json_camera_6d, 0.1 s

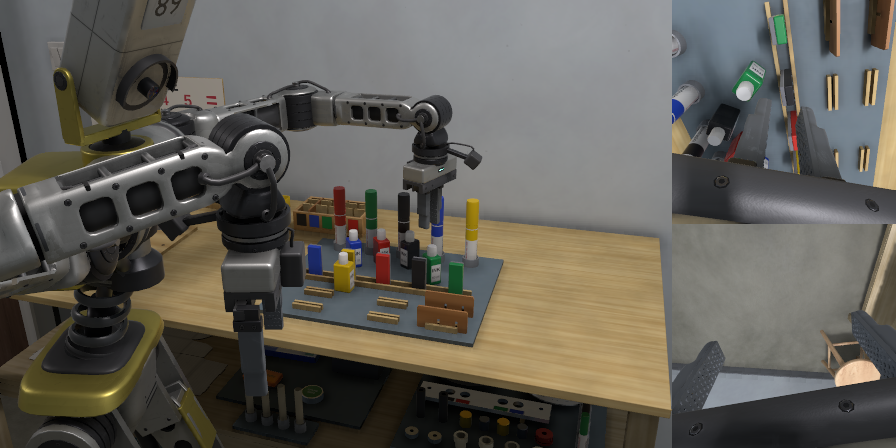R -72 127 734, 4 92 38, 6 -39 92, 110. L 181 -9 1396, 3 92 39, -67 31 -68, 23. Base. Camera 1524, -4 -92 -38
{"right": {"position": [-0.072, 0.127, 0.734], "rotation": [-0.998, 0.012, 0.066, 0.056, -0.385, 0.921], "gripper": 0.110}, "left": {"position": [0.181, -0.009, 1.396], "rotation": [0.742, 0.239, -0.626, -0.670, 0.306, -0.677], "gripper": 0.023}, "base": [0.000, 0.000, 0.000]}

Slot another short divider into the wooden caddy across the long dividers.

{"right": {"position": [-0.072, 0.127, 0.734], "rotation": [-0.998, 0.012, 0.065, 0.056, -0.386, 0.921], "gripper": 0.110}, "left": {"position": [0.201, 0.025, 1.360], "rotation": [0.833, 0.183, -0.523, -0.553, 0.334, -0.763], "gripper": 0.023}, "base": [0.000, 0.000, 0.000]}
